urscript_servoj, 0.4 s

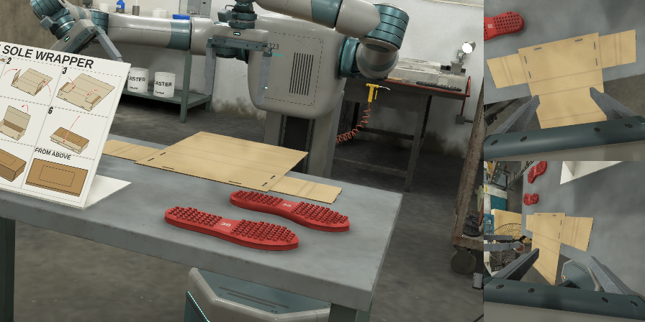R joints 88 61 -75 82 -50 87 21, 618 -338 965, -4 71 -71, 3 -70 -71, 127. L joints 107 15 -86 94 -73 97 -100, 565 -4 993, 0 0 -100, 0 -100 0, 128. Torso joints 561. Base. Camera 2040 568 1278, -90 -33 -27, -37 92 12
servoj([1.5358, 1.0724, -1.3074, 1.4302, -0.8786, 1.5237, 0.3697]) # right
rq_move(2) # right
servoj([1.8643, 0.2636, -1.4940, 1.6350, -1.2779, 1.7014, -1.7402]) # left
rq_move(0) # left
set_torso([0.561])
set_base([0.000, 0.000, 0.0000])

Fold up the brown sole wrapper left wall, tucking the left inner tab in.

servoj([1.5137, 1.0882, -1.3117, 1.4598, -0.8890, 1.4962, 0.3711]) # right
rq_move(155) # right
servoj([1.8097, 0.3275, -1.5242, 1.5638, -1.3449, 1.6965, -1.8732]) # left
rq_move(105) # left
